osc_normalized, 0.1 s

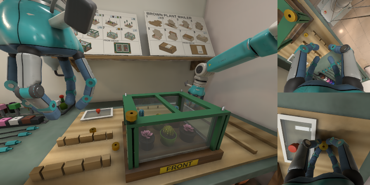R 605 -459 870, 14 8 -99, -62 -77 -15, 20, tips 0 -16 124, 17 0 123, 0 17 124, -17 0 124. L 333 69 1047, -1 1 -100, -100 -3 1, 37, tips 0 25 123, 25 0 123, 0 -25 123, -25 0 123. Base. Camera 168 -21 1110, 93 -22 -29, -23 -97 0

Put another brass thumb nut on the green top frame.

[-0.025, 0.007, 0.060, -0.012, 0.003, 0.084, 0.92, 0.000, 0.022, 0.003, 0.007, 0.000, -0.005, 0.000, -0.027, -0.003, -0.009, 0.000, -0.004, 0.001, -0.028, 0.008, 0.006, -0.012, 0.309, 0.41, 0.000, 0.000, 0.000, 0.000, 0.000, 0.000, 0.000, 0.000, 0.000, 0.000, 0.000, 0.000, 0.000, 0.000, 0.000]
